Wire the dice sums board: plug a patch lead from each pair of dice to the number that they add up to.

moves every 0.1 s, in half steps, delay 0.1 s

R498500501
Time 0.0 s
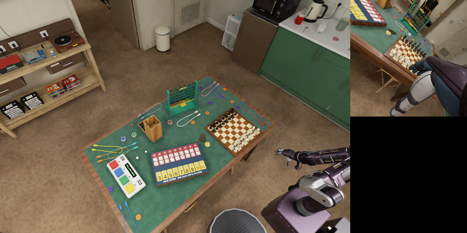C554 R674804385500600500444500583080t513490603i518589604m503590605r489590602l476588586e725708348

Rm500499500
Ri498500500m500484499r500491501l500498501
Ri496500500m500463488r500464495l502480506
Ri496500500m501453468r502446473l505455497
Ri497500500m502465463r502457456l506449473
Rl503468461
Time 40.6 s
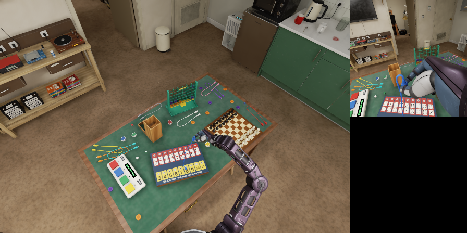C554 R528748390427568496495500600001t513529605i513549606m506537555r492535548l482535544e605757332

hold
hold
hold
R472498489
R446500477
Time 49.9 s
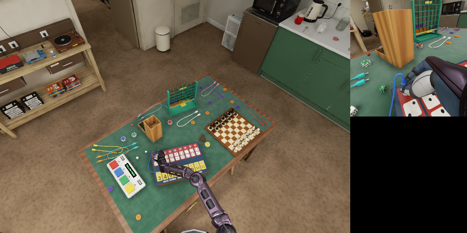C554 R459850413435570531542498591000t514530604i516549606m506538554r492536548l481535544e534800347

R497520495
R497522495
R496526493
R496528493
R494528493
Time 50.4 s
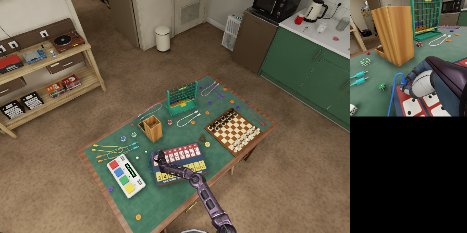C554 R459852413435569531542499591000t515531604i514549606m506538553r492536547l482535543e533801346

R496522493
hold
R497520495496498499500
R495520495
hold
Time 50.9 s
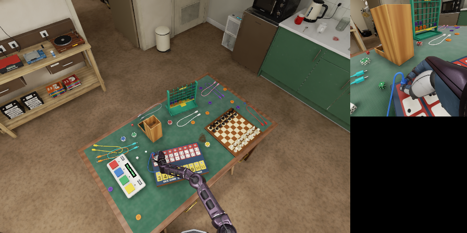C554 R459853412435569531542499591000t515531604i514549606m506538553r492536547l482535543e533802346

hold
R498510499t500523489i504473486
R498502501t500517493i502480491
R498500501t500506498i501493498
Rt501500500i499502500
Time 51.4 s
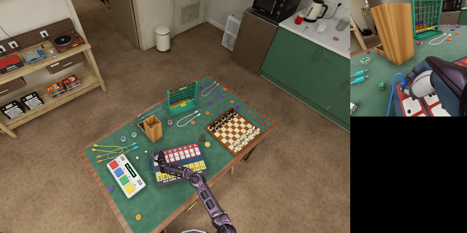C554 R459853413435570530542500591001t515530604i516549606m506538553r492536547l482535543e533802346

Rt500498500i499504500
Rt500496500i499505500
Rt499492500i499508499m500499504r500500501l500500502
Rt498493500i498505499m500500505r500498505l500499502
Rt498496500m500500505l500498505
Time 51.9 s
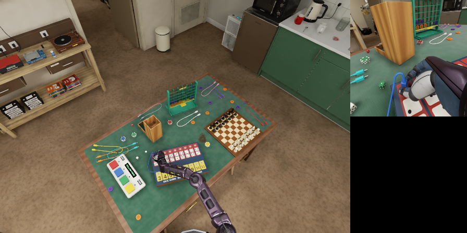C554 R459853413435570529541501591010t515524604i514556606m506537555r492536548l482535544e533802346

R503494497i499500500m499500505r500499502l500499503
R516478491i500499500r500500502
R529456486i500499500m500499503l500500501e543454522
R537428482l500500501
R534414480r500500502l500500501
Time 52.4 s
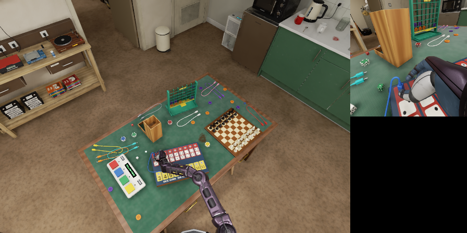C554 R463848411435570530541500591013t513521604i513557605m505537561r492534553l482533548e538798348

R525414485m500500501l500500501
R516426490r500500502l500500501
R507454494
Rl501500501
R499496498
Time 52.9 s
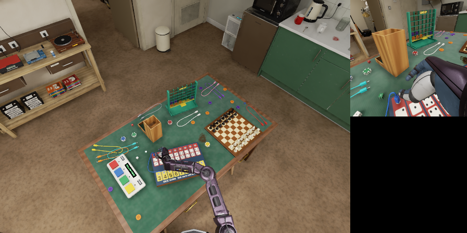C554 R467832409435570530541500591012t513521604i513557605m506536562r492534555l482533549e547786351

hold
hold
hold
R515500500499498490500
R532502504499496480500
R550502509496492470500e521478503
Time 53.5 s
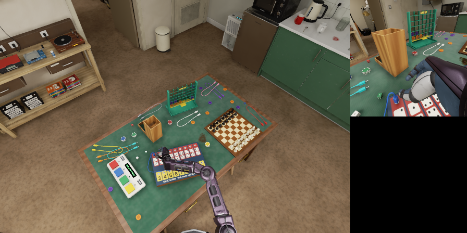C554 R469832409437572529541499591012t513521604i513557605m506536562r492534555l482533550e548786351

R557502514495490466500e523476502
R561502513494488462500e523478502
R563502512493490460500e521480501
R563504512493490460500e518482499
R562502514493490460500e516484498
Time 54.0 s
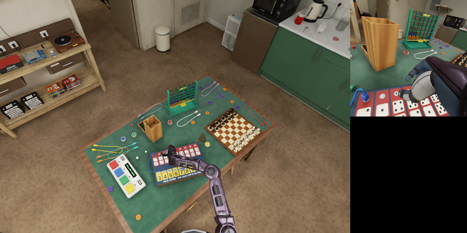C554 R484834413459589521532493594012t513521604i513557605m506536562r492534555l482533550e553781352

R564506514493488460500e515490500
R562504514493488460500e514490498
R561506513494490462500
R561504513496490462500
R563504512496490462500
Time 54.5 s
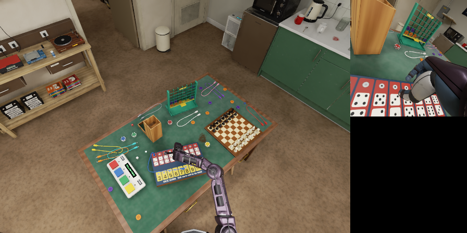C554 R499836416487598514520489597012t513521604i513557605m506536562r492534555l482533550e557778352

R563504512495488460500e509506504
R561506513493490460500e509510502
R561508513493490460500
R561506513493490460500
R563506512493490460500
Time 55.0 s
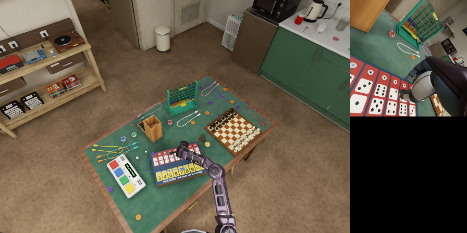C554 R516837420518598509508489599012t513521604i513557605m506536562r492534555l482533550e559779352

R563508512493488460500
R563508512496490462500
R561508513496488462500
R561508511496490462500
R563508510493490460500
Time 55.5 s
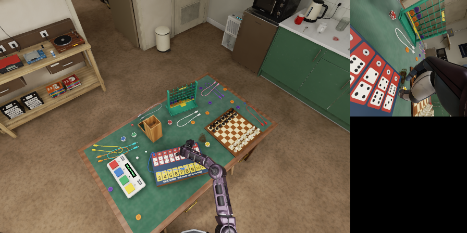C554 R533839423550586508494494600012t513521604i513557605m506536562r492534555l482533550e561781352

R561508511494490462500e500502500
R552506509496490468500e501502502
R539504506498492476500e505508503
R523502502498496486500e505514505
hold
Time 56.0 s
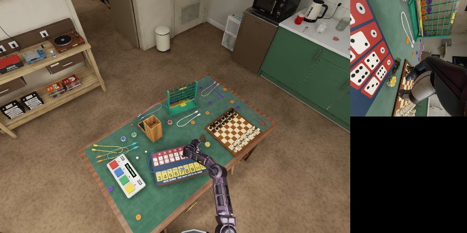C554 R545841426568573509487500599012t513521604i513557605m506536562r492534555l482533550e561782353

hold
hold
B500501500
B498507500
B494519501
R497496495 B490534501
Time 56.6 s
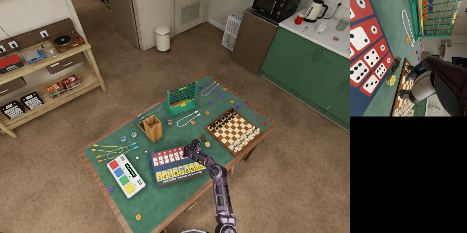C554 R545841426568572509487500599012t513521604i513557605m506536562r492534555l482533550e561783352

B487547502
B484556502
B482560502
B482560502
B484558502
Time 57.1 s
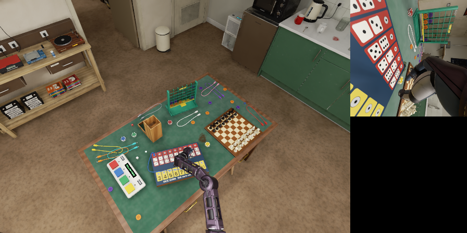C554 R527840406569572510486500599012t513521604i513557605m506536562r492534555l482533550e545783333

B486550502
B489539501
B492526501
B497511500
hold
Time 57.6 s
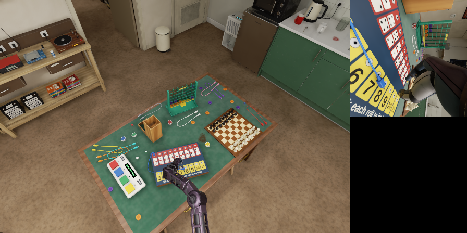C554 R511840388569572510486500599012t513521604i513557605m506536562r492534555l482533550e529783315

hold
hold
hold
hold
hold
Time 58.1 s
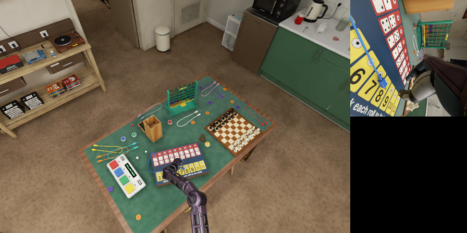C554 R511841388568572510486500599012t513521604i513557605m506536562r492534555l482533550e529783315

hold
R500522492
R501544487
R501558489
R500554494e495542505
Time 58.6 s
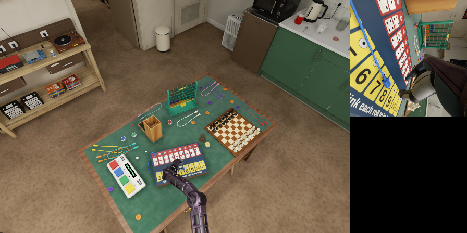C554 R511845387568572510486500599012t513521604i513557605m506536562r492534555l482533550e529785315

R499544496e497538503
R501534496
R499518498
hold
hold
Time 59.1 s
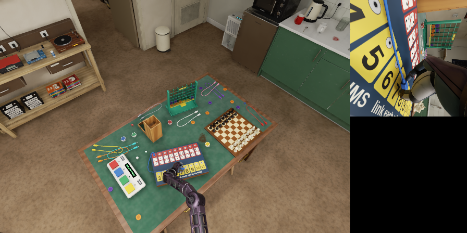C554 R511855386568572510486500599012t513521604i513557605m506536562r492534555l482533550e528792315

Rt500505500i500495500
hold
Rt500505500i500495500
Rt500505500i500494500
Rt500505500i501494500
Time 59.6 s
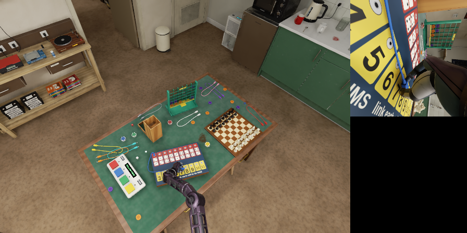C554 R511855386568572510486500599007t512525605i513554606m506536562r492534555l482533550e528792315

Rt500505500i501493500
Ri501492499
Rt501504499i501493498
Rt501509497i502489496m500500498r500500498l500500499
Rt502514495i503485494m500500497l500500498
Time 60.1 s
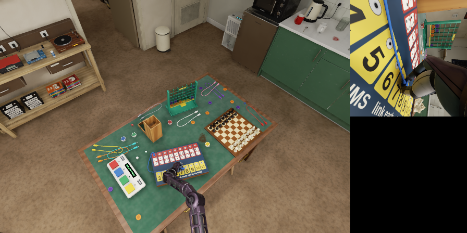C554 R511855386568572510486500599002t512529605i513550607m505536562r492534555l482533550e528792315

Rt502515494i503484493r500500497
Rt501515494i503482493m500500497l500500498
Rt501514495m500500497r500500498l501500498
Rt501512496i503485495r500500498
Rt502514495i503483494m500500497r500500498l500500498
